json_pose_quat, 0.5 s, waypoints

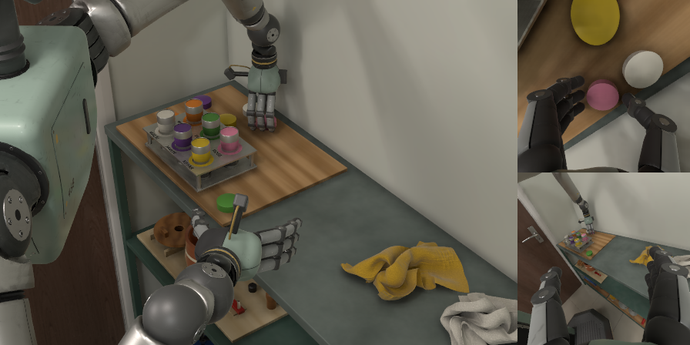R 386 -43 317, 15 94 -31, 97 -19 -13, 126, tips 0 -75 145, 23 74 147, 0 74 147, -23 74 147. L 373 732 32, 0 0 -100, 16 99 0, 56, tips 0 37 145, 23 -37 147, 0 -37 147, -23 -37 146. Base. Camera 481 -1030 1122, -6 81 -58, 100 6 -2
{"right": {"position": [0.386, -0.043, 0.317], "rotation": [0.413, -0.648, -0.483, -0.421], "gripper": 0.126, "thumb": [0.000, -0.075, 0.145], "index": [0.023, 0.074, 0.147], "middle": [0.000, 0.074, 0.147], "ring": [-0.023, 0.074, 0.147]}, "left": {"position": [0.373, 0.732, 0.032], "rotation": [0.001, 0.082, 0.997, -0.001], "gripper": 0.056, "thumb": [0.000, 0.037, 0.145], "index": [0.023, -0.037, 0.147], "middle": [0.000, -0.037, 0.147], "ring": [-0.023, -0.037, 0.146]}, "base": [0.000, 0.000, 0.000]}

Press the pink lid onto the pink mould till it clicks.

{"right": {"position": [0.386, -0.043, 0.318], "rotation": [0.413, -0.647, -0.483, -0.422]}, "left": {"position": [0.373, 0.732, 0.028], "rotation": [0.002, 0.082, 0.997, 0.000], "gripper": 0.046, "thumb": [0.000, 0.031, 0.145], "index": [0.023, -0.030, 0.147], "middle": [0.000, -0.030, 0.147], "ring": [-0.023, -0.030, 0.146]}}
